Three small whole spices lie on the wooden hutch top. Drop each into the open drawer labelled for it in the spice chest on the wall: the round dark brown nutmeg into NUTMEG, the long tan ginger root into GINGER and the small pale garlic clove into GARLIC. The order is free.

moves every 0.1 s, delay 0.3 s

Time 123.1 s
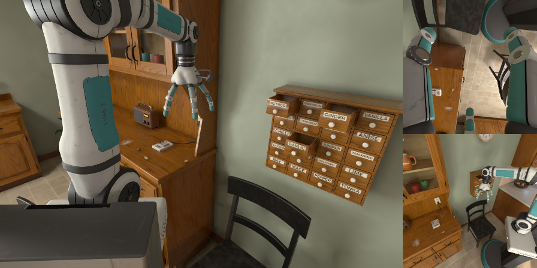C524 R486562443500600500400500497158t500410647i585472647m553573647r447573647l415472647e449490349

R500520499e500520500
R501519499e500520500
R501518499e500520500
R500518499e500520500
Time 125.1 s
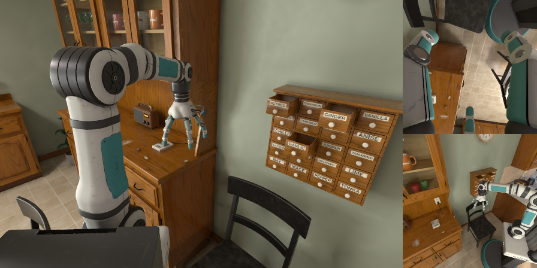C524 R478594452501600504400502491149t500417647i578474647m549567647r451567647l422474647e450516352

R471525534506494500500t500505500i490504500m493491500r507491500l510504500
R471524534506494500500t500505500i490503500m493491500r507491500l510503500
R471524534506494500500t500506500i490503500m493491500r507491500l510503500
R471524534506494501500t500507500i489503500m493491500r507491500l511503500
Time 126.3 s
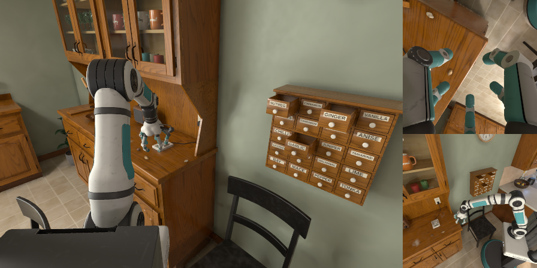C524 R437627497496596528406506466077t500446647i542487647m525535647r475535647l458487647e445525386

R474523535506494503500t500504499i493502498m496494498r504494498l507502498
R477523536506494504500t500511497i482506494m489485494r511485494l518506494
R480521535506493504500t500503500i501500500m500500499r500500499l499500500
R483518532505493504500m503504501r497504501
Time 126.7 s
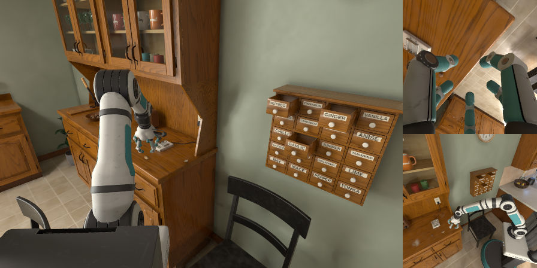C524 R423638513489593534410505458063t500458647i537488647m523532647r477532647l463488647e441534400

R487515528505494504500
R491512523504496503500
R494509518503497502500
R498504510502498502500
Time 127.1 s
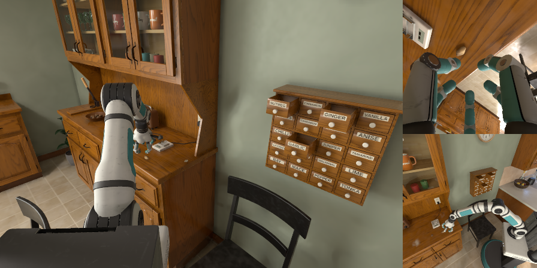C524 R413647527480590539414503449059t500461647i536488646m522530646r478530646l464488646e439546412

hold
R502498499
R501499499501500500500
R501499499
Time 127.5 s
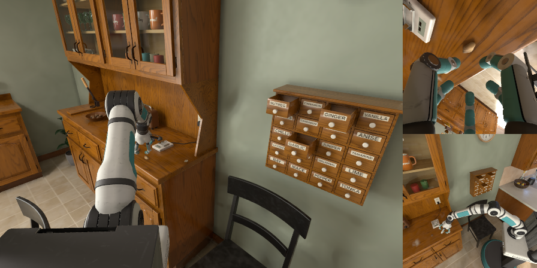C524 R411650532477589540416502446061t500461647i537488647m523531646r477531646l463488647e439550415

hold
hold
hold
R501498498
R502498498
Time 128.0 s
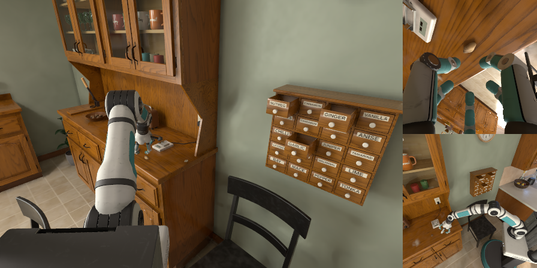C524 R411649532477588541416502446061t500461647i537488647m523531646r477531646l463488647e439550415

hold
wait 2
R500503505501497499500
R500507513502493497500
R500512520502490495500
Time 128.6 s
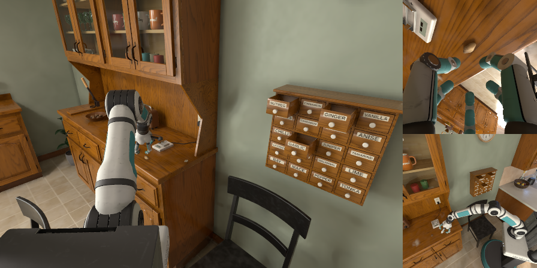C524 R412649532477588541416502447061t500461647i537488647m523531646r477531646l463488647e439550415

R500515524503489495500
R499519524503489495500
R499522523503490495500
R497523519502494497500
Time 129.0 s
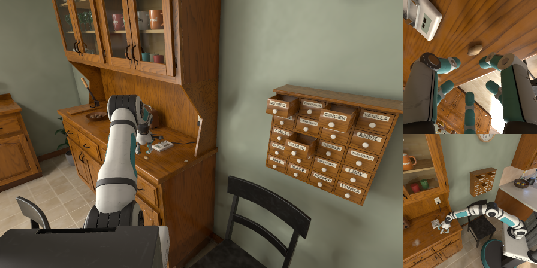C524 R411654539477588540423508437061t500461647i537488647m523531646r477531646l463488647e438560422

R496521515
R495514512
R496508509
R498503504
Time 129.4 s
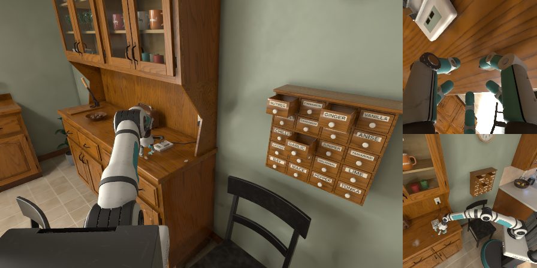C524 R409664549477589540431514429061t500461647i537488647m523531646r477531646l463488647e437576429

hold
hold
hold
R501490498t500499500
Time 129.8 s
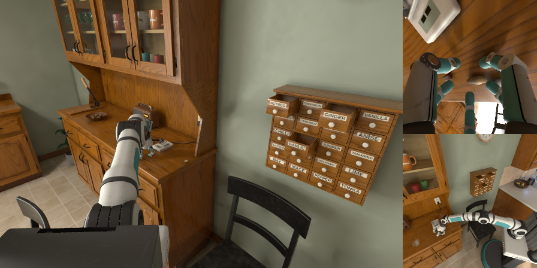C524 R407668553477589540431514429061t500461647i537488647m523531646r477531646l463488647e436581430

R500481497499499500500
R493476499501498501500
R486480504504498503500
R484494509506498503500
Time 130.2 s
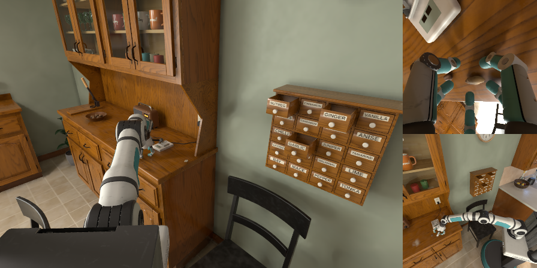C524 R407665552477588540431514429061t500461647i537488647m523531646r477531646l463488647e436579430

R485509512506497503500
R489517513
R493516512
R494511510
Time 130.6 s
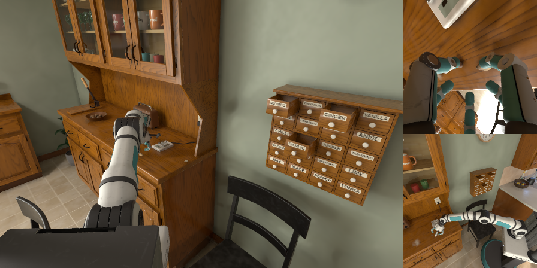C524 R401660555472585545433516427062t500460647i537488647m523531646r477531646l463488647e434581430

R496505506
R499501502
hold
R501499498
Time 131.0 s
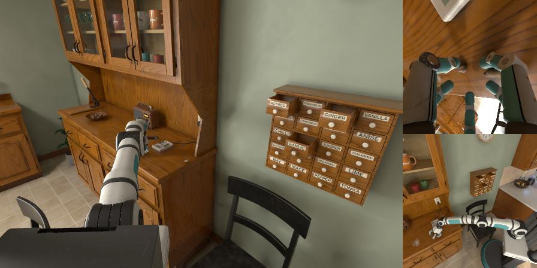C524 R397667561471584545434516427062t500460647i537488647m523531646r477531646l463488647e433598433

hold
hold
hold
hold
R501498497
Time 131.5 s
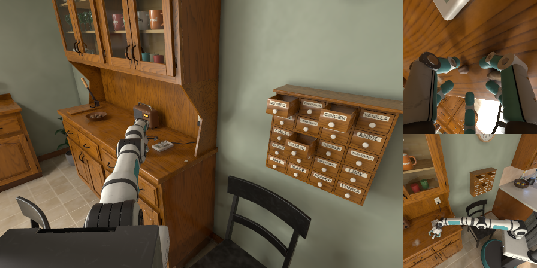C524 R396667561471584546434517427062t500460647i537488647m523531646r477531646l463488647e432601433

hold
hold
hold
R502499497t500501500i499500500l501500500
R503500496t500504499i495502499m497497499r503497499l505502499
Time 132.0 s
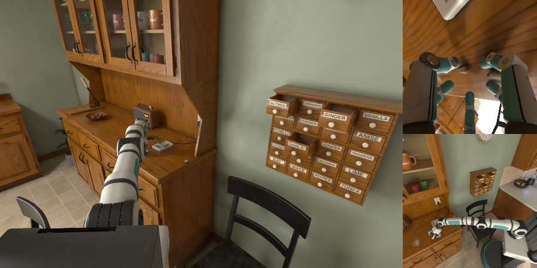C524 R396667561471584546434517427062t500460647i537488647m523531646r477531646l463488647e432600433

R503500495t500502500i499501500m500500501r500500501l501501500
R502500495t500505500i496501500m498497501r502497501l504501500
R502499496t500504500i496501500m498497500r502497500l504501500
R502501496t500505500m497496500r503496500
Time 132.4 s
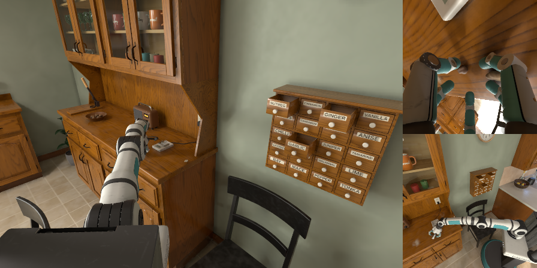C524 R397668561471584546434517427058t500463646i535489646m522530646r478530646l465489646e433596433

R502500497t500505500i495502500m497496500r503496500l505502500
R502500497t500505500i496501500m497496500r503496500l504502500
R502500496t500505500i496501500m497496500r503496500l504501500
R502500496t500505500i496502500m497496500r503496500l505501500
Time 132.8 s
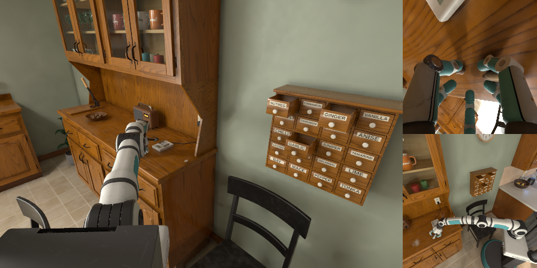C524 R397668560471584546434517427049t500468647i531490646m519527647r481527647l469490646e433594432

R502500496t500505500i496502500m497496500r503496500l504501500
R502500496t500505500i496502500m497496500r503496500l504502500
R502499497t500505500i495501500m497496500r503496500l505502500
R503500496t500504500i495501500m497496500r503496500
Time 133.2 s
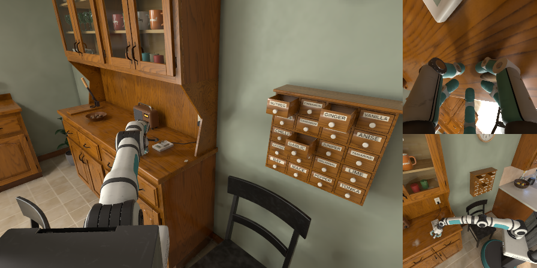C524 R398669559471584546434517427038t500474647i526492646m516522647r484522647l474491647e433592432

R507500492500501500500i495501500m497496500r503496500l505501500
R511499488t500503499i496501498m498496498r503496498l504501498
R515498483499502500500t500504499i496502498m497496498r503496498l505501498
R518499480499502499500t500500501i499501500m500499500r500499500l501500500
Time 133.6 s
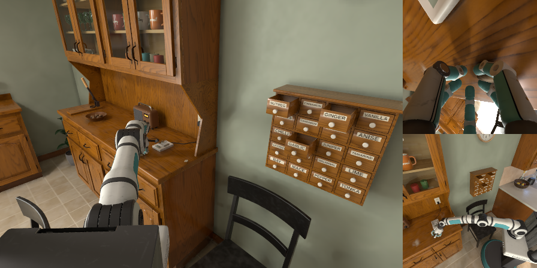C524 R399669557471584546433517427027t500479647i521493647m512518647r487518647l479493647e434588432

R520499478499502499500t500499500
R521499477498502499500r499501501
R521499477498502499500t500499500i501500501
R521499477498503499500
